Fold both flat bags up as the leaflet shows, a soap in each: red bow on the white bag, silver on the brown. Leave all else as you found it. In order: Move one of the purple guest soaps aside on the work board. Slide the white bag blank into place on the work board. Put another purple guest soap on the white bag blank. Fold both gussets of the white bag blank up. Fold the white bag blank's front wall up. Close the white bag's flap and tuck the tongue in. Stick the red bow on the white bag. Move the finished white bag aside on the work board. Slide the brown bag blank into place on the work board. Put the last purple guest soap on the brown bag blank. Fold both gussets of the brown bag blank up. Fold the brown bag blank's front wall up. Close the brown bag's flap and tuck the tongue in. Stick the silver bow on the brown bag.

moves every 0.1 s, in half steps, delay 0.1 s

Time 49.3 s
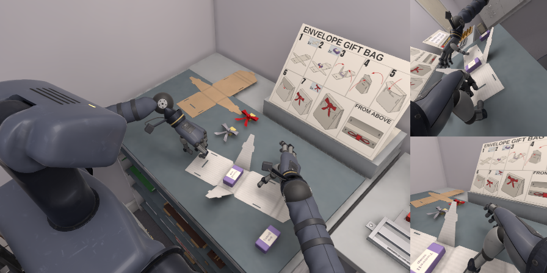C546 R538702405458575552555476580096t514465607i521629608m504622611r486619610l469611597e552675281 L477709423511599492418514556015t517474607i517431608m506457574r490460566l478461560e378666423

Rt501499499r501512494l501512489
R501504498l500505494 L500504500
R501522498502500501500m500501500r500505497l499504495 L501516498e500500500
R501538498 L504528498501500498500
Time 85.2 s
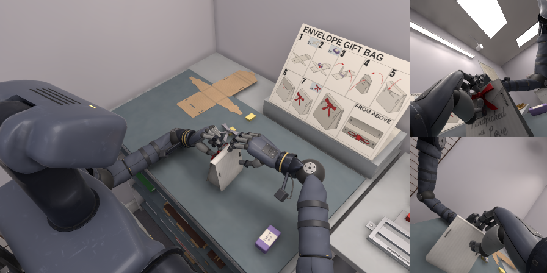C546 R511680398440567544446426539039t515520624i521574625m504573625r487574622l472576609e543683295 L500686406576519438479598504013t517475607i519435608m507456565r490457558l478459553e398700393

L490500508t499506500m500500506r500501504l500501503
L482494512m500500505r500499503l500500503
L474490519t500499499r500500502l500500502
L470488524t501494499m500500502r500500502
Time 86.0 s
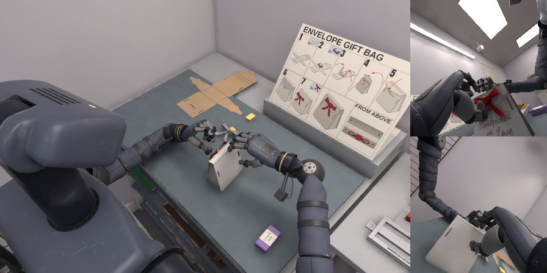C546 R511680398440567544446426539039t515520624i521574625m504573625r487574622l472576609e543683295 L494684411576519438479598504017t517476606i517431608m507456574r490459565l479461559e395699394

R497498501498500499500t500495500i500505500m500505500r500505500l500505500 Lt500502500i500498500
R488496507493502493500t500487500i500513500m500514500r500513500l500513500 L491502503503504507500
R476492515486506484500t500483500i500517500m500517500r500515500l500516498e522472510 L480504509505506515500e474480526
R459488526480508473500i500512500r500512500 L470508514508508524500
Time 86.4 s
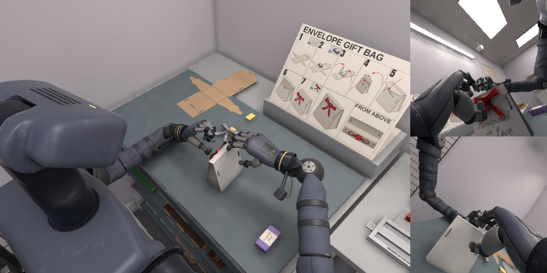C546 R509680399443570542444429542056t515511624i521583625m504583625r487583622l472587610e545681296 L493684412575523437476597506019t517477606i517429608m507456574r490460566l479461559e392697397

R449486531473510464500t500494500 L467510514511508531500
R456486528470508462500 L468512513512508534500
R471486519470504462500 L471512512512508534500
R482488512468502461500 L476514508512504534500
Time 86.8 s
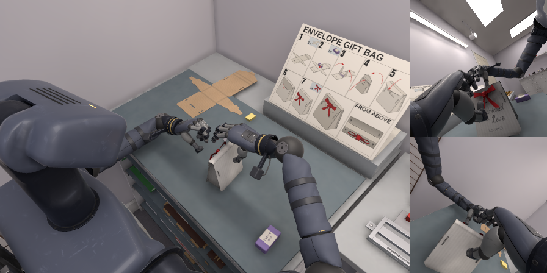C546 R501678405465589528432455558074t515502624i521591625m504591625r487592622l473592608e551667307 L485687415564543436455588515019t517477606i517429608m507456574r490460566l479461559e384690405

R486490510468502461500 L480514506512502536500
R486490510468500461500 L481514507512500536500
R486490510471500464500 L482512510510498533500
R493494507481500478500 L487508506507498519500
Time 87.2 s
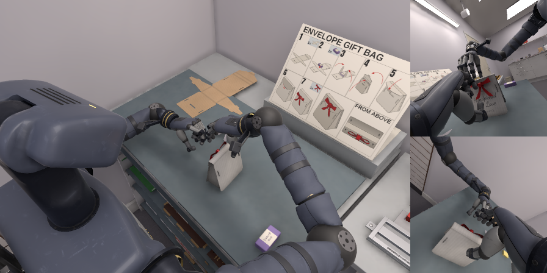C546 R499677406490599509424487564074t515502624i521591625m504591625r487592622l473592608e552655318 L481691416551561439437574522019t517477606i517429608m507456574r490460566l479461559e379684409

hold
L501500498502500501500
R502498497500500500500
hold
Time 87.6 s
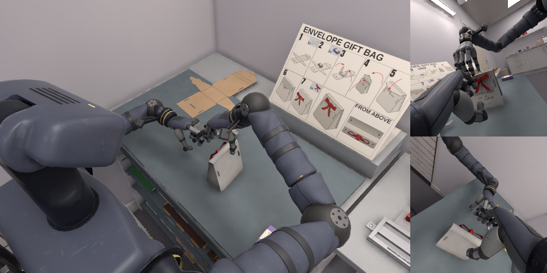C546 R499676406499600500424499565074t515502624i521591625m504591625r487592622l473592608e550649323 L479692417545567442430568524019t517477606i517429608m507456574r490460566l479461559e377681411

R497502501 L499500502501500503500
R497514501 L495504504505496515500e487478513
R500526500 L490510505510494525500
R501530498 L486512507513492532500
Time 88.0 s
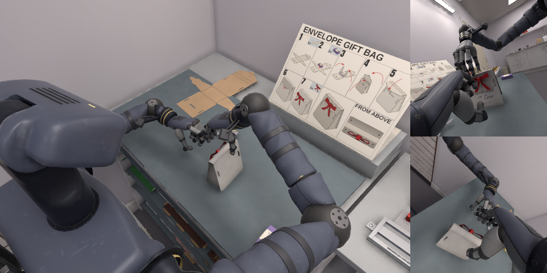C546 R499678406500600500424500565074t515502624i521591625m504591625r487592622l473592608e550651323 L478693418541572444425562524019t517477606i517429608m507456574r490460566l479461559e374677413

R501530498 L484512511514488533500
R504522498 L483508515515486531500
R505516496t500505500i500495500m500496500r500496500l500495501 L482508517514484530500
R504508498t500513500i500487500m500488500r500488500l500487501 L483506520515482529500
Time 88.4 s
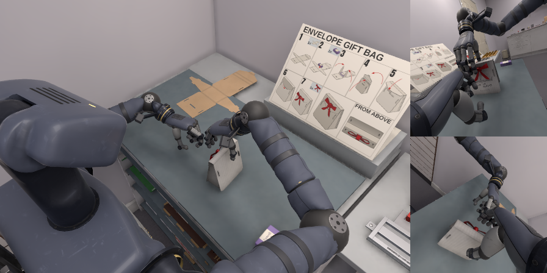C546 R499684406500600500424500565074t515503624i521591625m504591625r487592622l473591608e550654322 L474696421527585455411540522019t517477606i517429608m507456574r490460566l479461559e370669417

R501506498t500513500i500487500m500488500 L483504520516480527500
Rt500512500i500488500m500488500r500488500l499494499 L481500521516480527500
Rt500510500i500488500m500488500r500488500l499492499 L482498524515478524500
Rt500509500i500488500m500488500r500488500l500490500 L481496526518476521500
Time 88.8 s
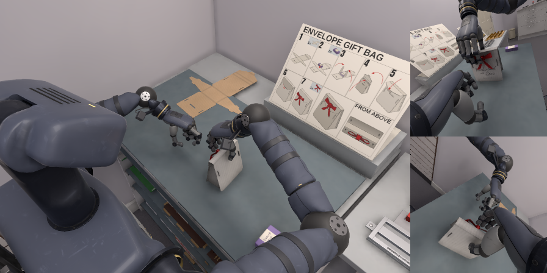C546 R500685406500600500424500565043t515517624i521575625m504576625r487577622l473578610e550654321 L470697426514594469403519512019t517477606i517429608m507456574r490460566l479461559e366661420

Rt500499500i500500499m500501500r500495500l500495500 L478494526518474521500
Rt500503499i500499499m500504500 L480490528519474519500
Rt501509498i500497499m500503499 L482486529521472516500
R500500500t501511498i500495499l500501500 L480484528521472511500
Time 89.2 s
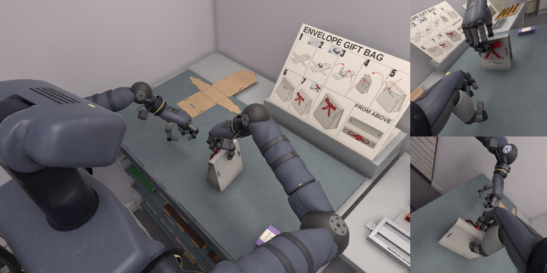C546 R500685406500600500424500565040t515518624i521574625m504573625r487570622l472571609e550654321 L465696432505598483400504494019t517477606i517429608m507456574r490460566l479461559e362654421

Rt501511498i500492499m500496499r501497499l500499500 L481480526521472509500
Rm500497500l500498500 L486480522517478506500
Ri500491499 L492484516513484506500
Rm500499500r500498499 L496492507508490503500
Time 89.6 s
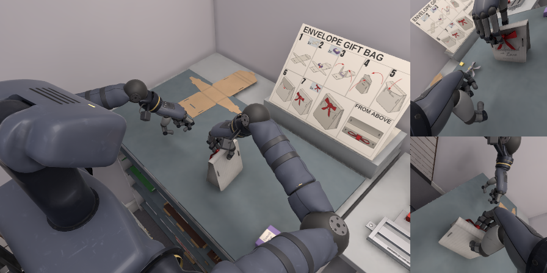C546 R499685406500600500424500565037t516520624i521573625m504571624r488570622l472570609e550654321 L462692438501600498403501477019t517477606i517429608m507456574r490460566l479461559e359650421

hold
Ri499492499 L501500498500500500500
R501498498r500499500 L500500500
R508486498
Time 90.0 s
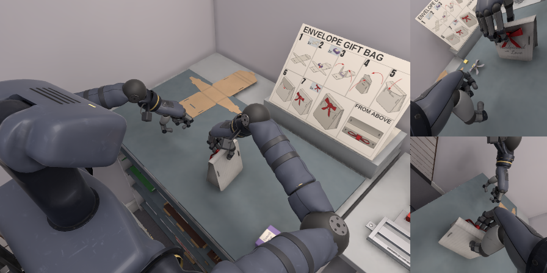C546 R499685406500600500424500565037t516520624i521573626m504570625r488570621l472569609e550654321 L461691439500600500404500474019t517477606i517429608m507456574r490460566l479461559e359650421

R523472498500502500500 L500500500
R553472496501508498500t500511498e522478481
R580482494500514500500 Le499494502
R595494492500516500500
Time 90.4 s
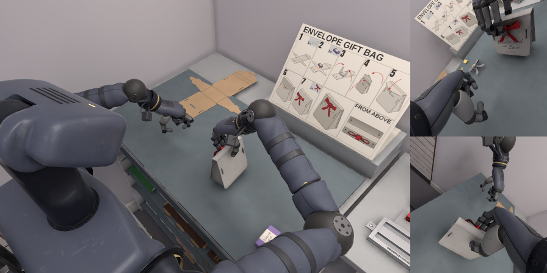C546 R507680405500600500426500568037t515520624i521573626m504570625r487570622l472569609e553650318 L461691439500600500404500474019t517477606i517429608m507456574r490460566l479461559e359650421

R598498492500516500500
R596500491500516500500
R595498492500514500500
R595500492500514500500
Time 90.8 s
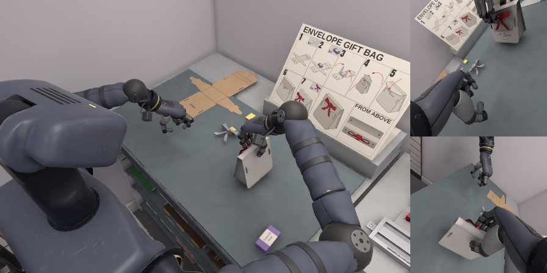C546 R528680403499600500435500576037t515520624i521573626m504570625r487570622l472569609e557650310 L462691439500600500404500474019t517477606i517429608m507456574r490460566l479461559e359649421

R597500493500516500500
R597500493500516500500
R595498492501514498500
R595498492499514497500
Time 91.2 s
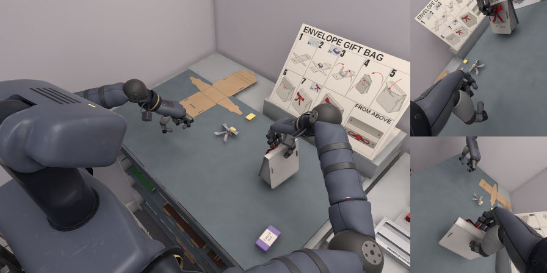C546 R546680402499600500443499582037t515520624i521573626m504570625r487570622l472569609e559649307 L462691439500600500404500474019t517477606i517429608m507456574r490460566l479461559e359649421

R597500493498516499500i500492498
R597500493500516500500
R594502491500514500500e503480502
R588510492501514498500
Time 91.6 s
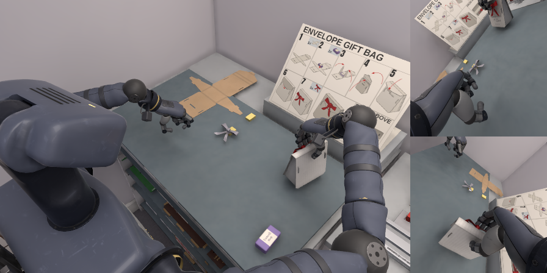C546 R569680400499600500453499588037t515520624i521573625m504570625r487570622l472569609e560645307 L462691439500600500404500474019t517477606i517429608m507456574r490460566l479461559e359650421

R578518493501512498500
R545518496t500510499m500499500
R514512500
R499508502
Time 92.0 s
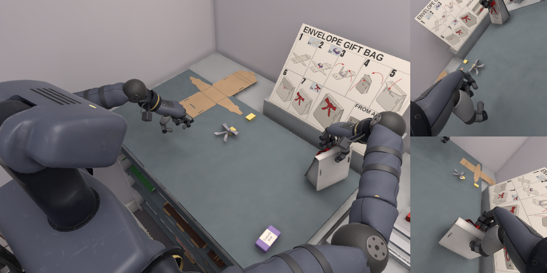C546 R583684399499600501459499591037t515520624i521573625m504570625r487570622l472569609e560644309 L462691439500600500404500474019t517477606i517429608m507456574r490460566l479461559e359650421

R500508500t501508499i500494499
R500504500498502499500t500503500i500498500r500499500
Rt500499500i500501500m500501500r500501500l500501500
R498502499500500500500t500498500i500502500m500503500r500502500l500503500
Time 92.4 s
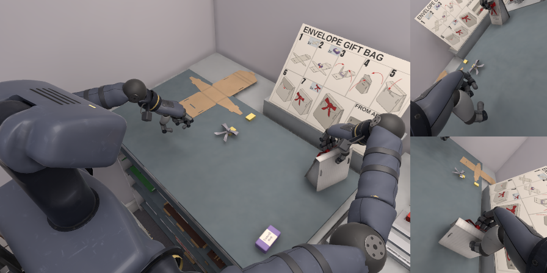C546 R582685399500600500460500592038t515519625i521574626m504570625r487571622l472569609e559645309 L462691439500600500404500474019t517477606i517429608m507456574r490460566l479461559e359650421

Rt500497500i500503500m500504500r500504500l500504500
Rt500496500i500504500m500505500r500505500l500505500
Rt500489500i500512500m500513501r500512500l500517500
Rt500488500i500513500m500515501r500513500l500517499
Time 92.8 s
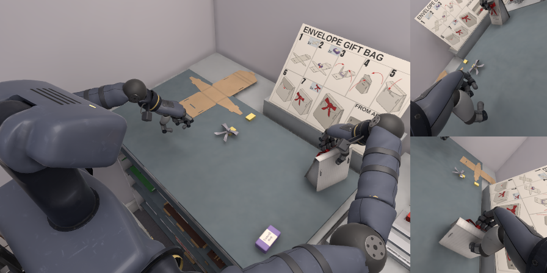C546 R582685399500600500460500591047t515515625i521578626m504576625r487576622l472575610e559645309 L462691439500600500404500474019t517477606i517429608m507456574r490460566l479461559e359650421

Ri500509500m500511500r500512500
Rl500504499
R500496500
R500478500
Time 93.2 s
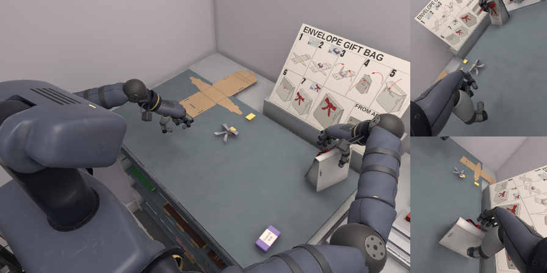C546 R582685399500600500460500591070t515504625i521589626m504589625r487589622l473588610e559645309 L462691439500600500404500474019t517477606i517429608m507456574r490460566l479461559e359650421

R500458500l500502499
R500446500
R498450499
R500468500
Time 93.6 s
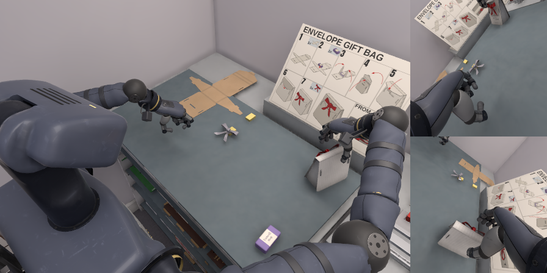C546 R582678399500600500460500591071t515504625i521589626m504589625r487590622l473589609e560642309 L462691439500600500404500474019t517477606i517429608m507456574r490460566l479461559e359650421

hold
hold
hold
Rm500499500
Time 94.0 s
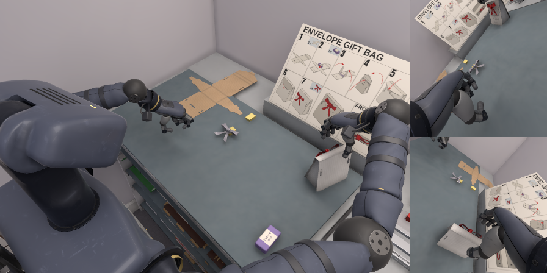C546 R582674399500600500460500591071t515504625i521589626m504589625r487590622l473588609e560640310 L462691439500600500404500474019t517477606i517429608m507456574r490460566l479461559e359650421

Rt500497500i498505500m500489498r500493499l499502499
Rt500491500i496511500m501466482r501471490l501484501
Rt500487499i495511499m502460463r502454467l505458489
Rt501488498i496510497m502470459r502462453l507452463
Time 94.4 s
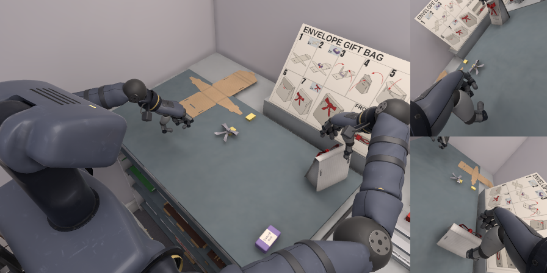C546 R582674399500600500460500591068t514495624i517600626m505555605r488557608l475565610e560640310 L462691439500600500404500474019t517477606i517429608m507456574r490460566l479461559e359650421

Ri498505498m501488473r502484461l503474453
Rr501497479l500495465
Rt500499500i500501500m500499494
Rm500501496r500499497
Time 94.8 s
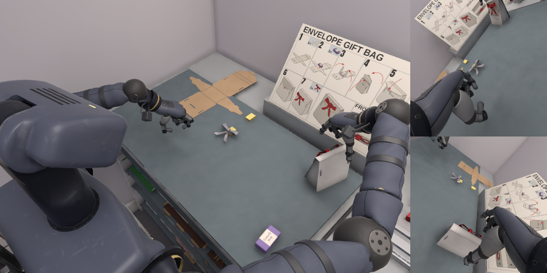C546 R582674399500600500460500591072t515488623i515606624m506543577r490540568l478539561e560640310 L462691439500600500404500474019t517477606i517429608m507456574r490460566l479461559e359650421

Rr500500498l501500498
hold
R481498481500496500500t500508502i500486502 L517504514500496500500
R450496449500490500500t500511502i500483500e522518429 L549514539500490500500
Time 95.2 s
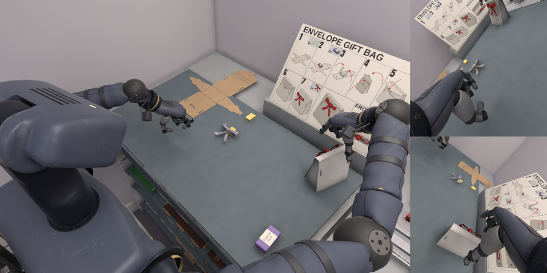C546 R582674399500600500459500591071t515488623i515605624m506544575r490540566l479539559e560640310 L462691439500600500404500473019t517477606i517429608m507456574r490460566l479461559e359650421

R428502423500486500500t500512501i500486496e527524403 L573522556500486500500
R419510415500484500500t500510498i500492493 L582522565500484500500
R416518413499482502500t500509493i500496492 L581522566500484500500
R415526417499482502500t500508491i500498497 L582522569503484499500
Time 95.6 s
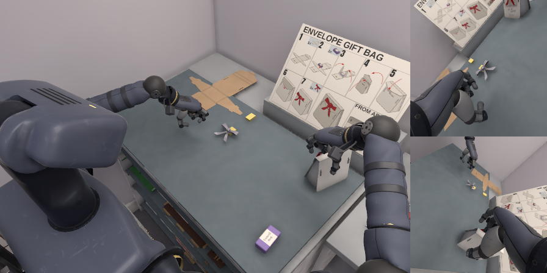C546 R567675383501600501450500587046t515504624i515585619m506544575r490540566l479539559e565645292 L477696451500600499407500464019t517477606i517429608m507456574r490460566l479461559e375660425

R417538418499484502500t500505500i500496498m500500498r500500499 L583524567503484499500
R419546419499484502500t500497503i500499498m500500499r499500500 L583524567503482499500
R423554420499484502500t500500497r499500500e491514421 L583524567503482499500
R426560424499486502500t500502496i500500501r500501500e490508427 L583522567503484499500
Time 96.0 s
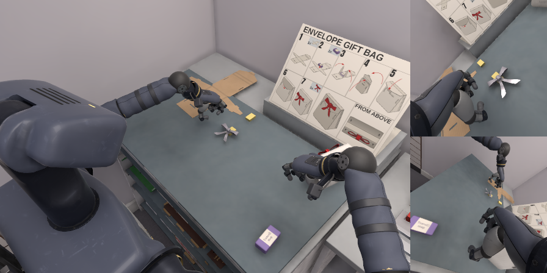C546 R549683366501600501440500580040t516508621i516582615m506544574r490540566l479539559e564650273 L494701465500600499412500453019t517477606i517429608m507456574r490460566l479461559e396666427

R428566427499486502500t500507497i500496501m500500499r501500498l500501499 L583522567503484499500
R431572430499486502500t499500497i499501499m500500501r501500500l500500501 L582524569503482499500
R440568438499488502500r500500501l500500501 L574522562503484499500
R452554453499490502500i500503499 L560516548503488499500
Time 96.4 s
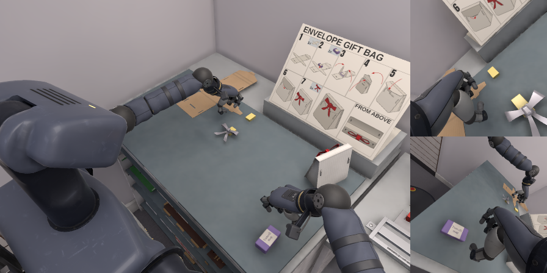C546 R533699350501600500432500573037t515511615i515583615m506544574r490540566l479539560e560653256 L514707481500600499419499442019t517477606i517429608m507456574r490460566l479460559e426662425

R469534471t500499499 L539510532503492499500
R485516486500496500500
hold
hold
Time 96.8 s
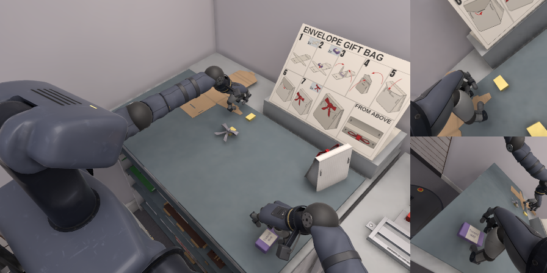C546 R529704346500600500429500571039t515510614i515583615m506544575r490540566l479539560e559653253 L519708485500600500421500439019t517477606i517429608m507456574r490460566l479460559e435659424

L499500502
hold
hold
R501522503 L500516500500498500500
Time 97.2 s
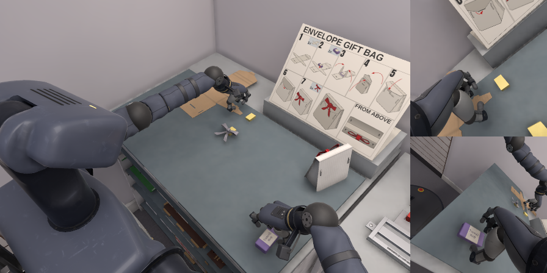C546 R529704346500600500429500571039t515510614i515583615m506544575r490540566l479539560e559654253 L518708485500600500421500439019t517477606i517429608m507456574r490460566l479460559e435659424

R500542504500498500500 L500534500
R501544503 L500538500
R503530502 L500526500
R500516500 L500512500
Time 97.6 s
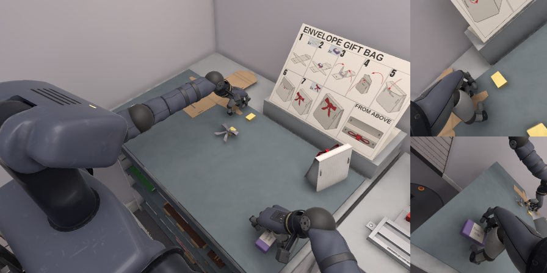C546 R529712346500600500429500570039t515510614i515583615m506544575r490540566l479539560e558657254 L519715485500600500421500438019t517477606i517429608m507456574r490460566l479460559e436660422

hold
hold
Rt500503496i500496494 Lt500496500i500504500
Rt502512492i502488493 Lt501488500i501511500
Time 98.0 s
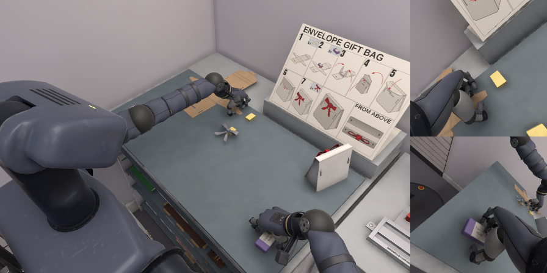C546 R529712346500600500429500570037t515511613i515582613m506544575r490540566l479539560e558657254 L519715485500600500421500438018t517477606i517430607m507456574r490460566l479460559e436660422

R500500500t502512493i502488494 Li501511500
Rt501509496i501490498 L498502499t500495500i500499500
R500500500499500502500t500498499 Lt500501498i500501498m500500499r500500499
Rt500499499i500499499m500500499r500500499l500500499 Lt501500497i501504497m500500497r500500497l500500497
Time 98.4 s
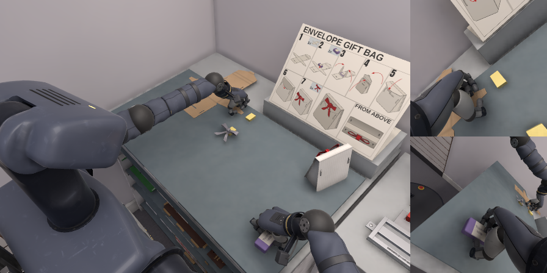C546 R529712346500600500429500570021t516521607i517571608m506544575r490540566l479539560e558657254 L518715485500600500421500438009t517469607i517434608m507456574r490460566l479460559e436660422

Rt500502499i500498499m500500497r500500498l500500498
Rt500507498i501496498r500500497l501500497 Lt500501500i500501500m500500497r500500497
Rm501500497r500500497 Lt500499501i500502501m500500497r500500497l501499498
Rt500506499i501493498m501500497r500500497l501501497 Lt500499500m500500497l501499498
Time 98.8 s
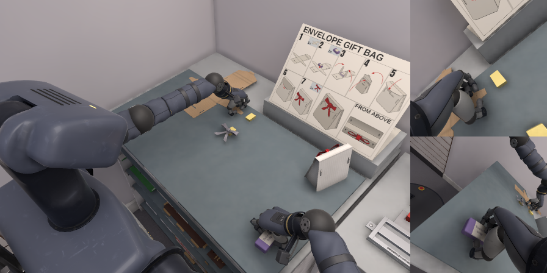C546 R529712346500600500429500570021t516521606i517570607m506544571r490540563l479539557e558657254 L518715485500600500421500438010t518471606i518436607m507456570r490460562l479460556e436660422

Rm500500497r500500497 Li500503500m500500497r500499498l500499498
Rt501506499m500500497r500500497l500500498 Lt500498499m500500497
Rm500500497r500500497l500500498 Lt500497499i501504499r500499498l500500498
R499498502 L500500500t500496498i501505498m500499498r500499498l500500498
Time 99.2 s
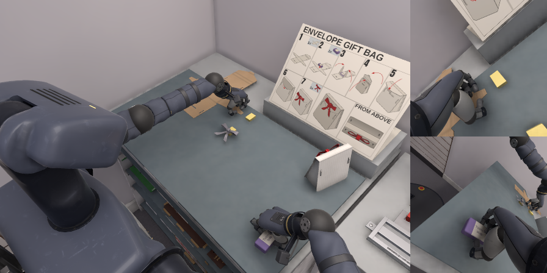C546 R529712346500600500429500570021t517522607i517570608m506544567r490540560l479540554e558657254 L518715485500600500421500438009t518471606i518436607m507456566r490459559l478459554e436660422

R499486502t500506498m500500497r500501497l500501498 L500488500m500499498r500499498l500499498
R498470506 L496478500m500499497r500499498
R490454527500498500500 L481476493500506500500t500499499i500503499m500500499
R481448547500496500500m500501498r499501499l500501499 L461486480500512500500m500501501r499500500l501501501e434518517
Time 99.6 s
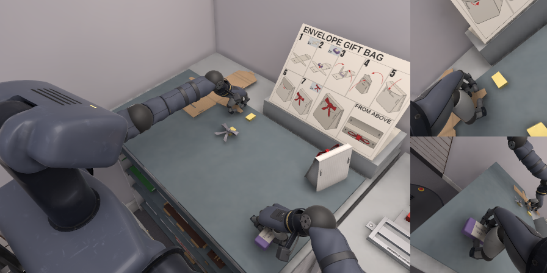C546 R528707349499600500428500570021t517522607i517570608m506544564r490541557l478541552e559657256 L517711484500600500420500440010t518471606i518436608m507455564r490458557l478458552e433661423

R485462538 L438492467498518499500m500501502r500500501
L419494455498522499500t500498499i501504498r500500501
Rr500502499l500500499 L412492448500526500500t500497499
R499500497 L411490445500528500500i501505498m500499499r500499499l500499499
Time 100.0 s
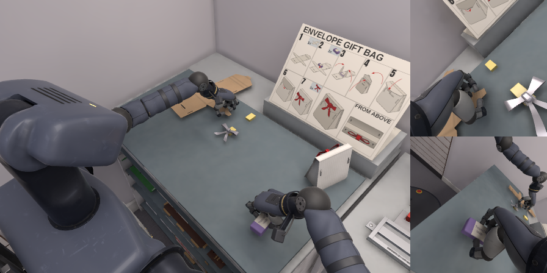C546 R526702354500600499427500569021t517522607i517570608m506545563r490542556l478542551e560657262 L501710476500600501412500452009t518471606i518436607m507456565r490458558l479459553e410667426

L413496447497526501500t500496498m500499498
L414500449497524501500t500495498i501506498r499499498
L411500450498524499500i501506497l500500499
L411498450498524499500t500494497i501507497m500500499e398478489
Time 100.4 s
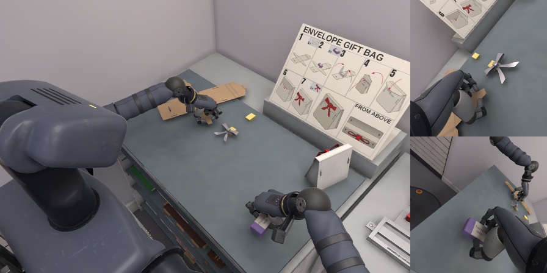C546 R526702354499600500427500569021t517522607i517570608m506545563r490543556l478542551e560657262 L483709465500600501405500469010t518471607i518436608m507455564r490457556l478458552e388667425

L411498450497524501500r500500499
L410500452499522502500
L409500456500522500500
L409500456498520499500
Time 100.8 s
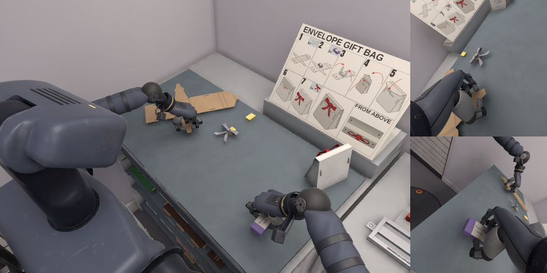C546 R526702354499600500427500569021t517522607i517570608m506545563r490543556l478542551e560657262 L464709455500600501401500485010t518471607i518436608m507455563r490457556l478458551e367660421

L409498456498520499500
L408500455497520501500
L408500455497520501500
L409500456500520500500
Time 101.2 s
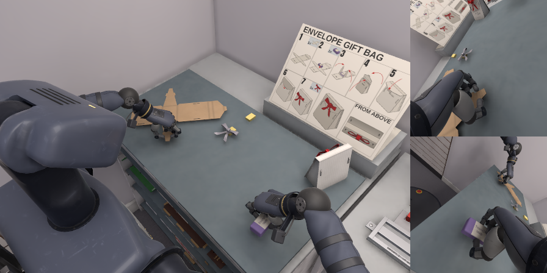C546 R526702354499600500427500569021t517522607i517570608m506545563r490543556l478542551e560657262 L444709445500600500400500500010t518471606i518436608m507455563r490457556l478458551e350643416

L410500454500522500500
L413500451498524499500
L416498446498526499500
L422500440500528500500
